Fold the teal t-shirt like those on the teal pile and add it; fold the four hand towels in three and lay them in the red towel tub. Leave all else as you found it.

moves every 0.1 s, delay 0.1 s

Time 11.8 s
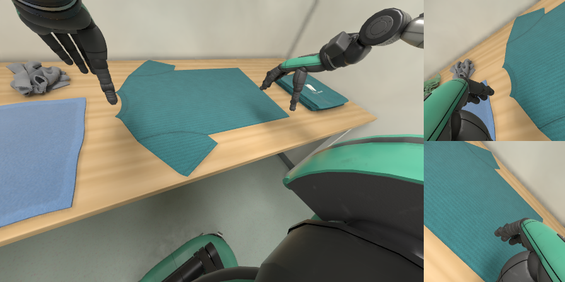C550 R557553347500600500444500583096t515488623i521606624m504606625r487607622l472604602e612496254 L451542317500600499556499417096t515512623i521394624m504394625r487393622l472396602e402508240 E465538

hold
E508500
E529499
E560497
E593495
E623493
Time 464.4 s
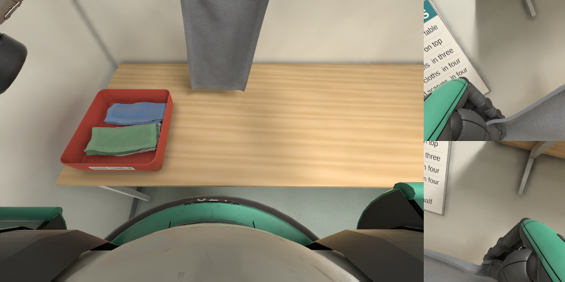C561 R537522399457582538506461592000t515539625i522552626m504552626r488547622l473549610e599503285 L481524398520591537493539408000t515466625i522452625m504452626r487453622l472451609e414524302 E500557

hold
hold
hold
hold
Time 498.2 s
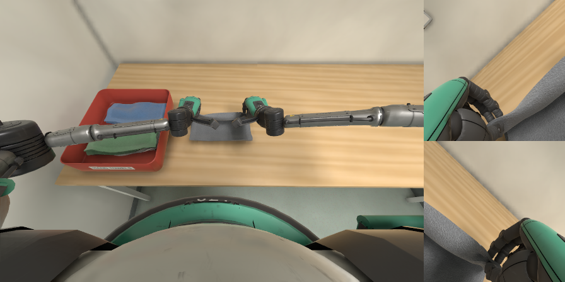C561 R535617350501594533487467594005t515539622i521559624m504560625r487557622l472558609e608539282 L481619349500594533485533407003t516459622i521441625m504441625r487445621l472443609e398562283 E500557

R501518479508500500500 L500519478508500500500e499514488
R500518485508500500500 L500519484507500500500
R500515491506500499500 L500515491506500500500
R499510495504500500500 L500510497504500500500
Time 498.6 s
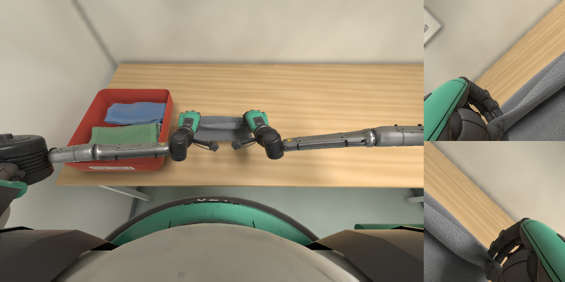C561 R535624341500590544487457589005t516540622i521559624m504560625r487557622l472558609e608545279 L481625340500590544486543411003t516459622i521441625m504441625r487445621l472443609e398567278 E500557

R500505499 L500505499
R501502500500500500500
hold
hold
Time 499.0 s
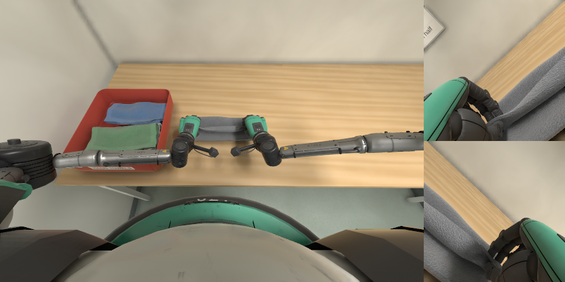C561 R535626340501588547487454588005t516540622i521559624m504560625r487557622l472558609e607548279 L481628339500588547486547413003t516459622i521441625m504441625r487445621l472443609e398569277 E500557

R500499500498500500500 L500499500498500500500
R500499501495500500500t500496501i500503500m500504500r500506501l500506501 L500499501495500500500t500503501i500498500m500496501r500494501l500493501
R500498500491500500500t500482503i500514502m500514501r500513501l500513501 L500498501491500500500t499518503i500486501m500486501r500487501l499484502
R500497500488500500500t499473503i500521502m500516501r500524500l501519501 L500497500489500500500t499528502i500478500m500484500r500476500l500479501
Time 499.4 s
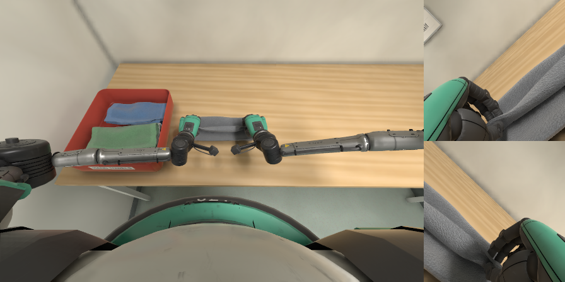C561 R535626340501591542487458590009t516538622i521561624m504562625r487560622l472562610e608547279 L481628339500590543486542410006t516460623i521440625m504438625r487441622l472439610e398568277 E500557

R500496500488500500500t499477501i500519500m500515500l500515500 L500495499488500500500t499525501i500480500m500482500l501481499
R499495500488500500500i500510499m500511500r500512499l501513499 L500495499488500500500t500515500r500487499l501487498
R499494500489499500500r500505499l500508499 L500494500489501500500r500494500
R499493500490499500500i500501500 L501494500490501500500e500489508
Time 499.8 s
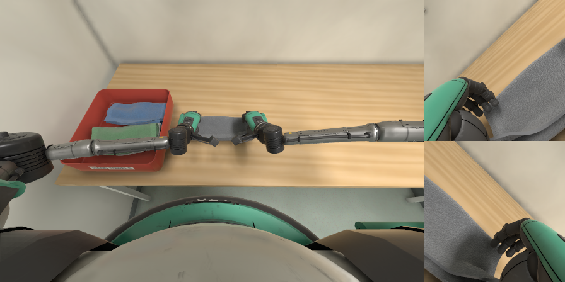C561 R535625339501597524486476596054t515512624i521582625m504581625r487582622l473583610e609542280 L481627338500597525485525404055t515488625i521418625m504418625r487419621l472416609e397565280 E500557

R499493500492500500500 L501492500491501500500
R499493500493500500500 L501493500492500501500
R499493499493500500500 L501493499493500500500
R499492500493500500500e499488504 L501493499494500500500
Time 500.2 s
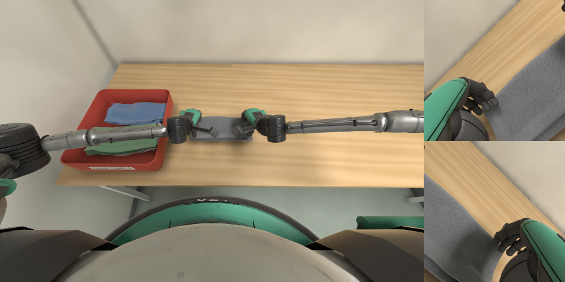C561 R534622339501599513486487598055t515512624i521582625m504582625r487583622l472584609e609538281 L482624338500599513485513402056t515489625i521418625m504418625r487417622l472416609e397561282 E500557

R499493500494500500500 L501493499494500500500
R499494500495499500500 L501493500495501500500
R499494500494499500500 L501493500495501500500
R500493500495500500500 L501494500495500500500
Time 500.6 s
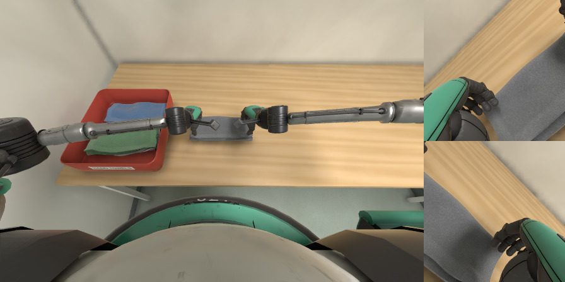C561 R534620338500600506485494599055t515512624i521582625m504582625r487583622l472584609e609535282 L482621337500600506484506402056t515489625i521418625m504418625r487417622l472416609e397560283 E500557

R499494500496500500500 L501495500495500500500
R499496500497500500500 L501496500
hold
R500499499 L500499499499500500500
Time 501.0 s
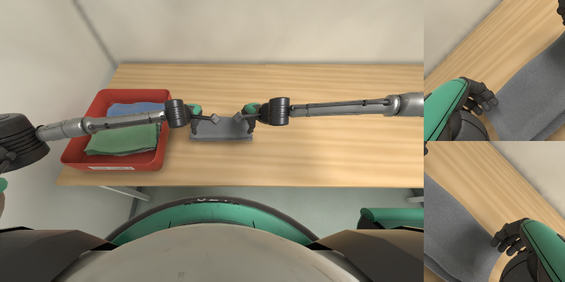C561 R534618338500600500485500599055t515512624i521582625m504582625r487583622l472584609e608533282 L482620337500600501484501401056t515489625i521418625m504418625r487417622l472416609e398558285 E500557

hold
hold
R500501499t500501500i500499500m500499500r500499500 L500501499t500499500i500501500m500501500r500501500l500501500
R499502497500499500500 L500503497501501500500
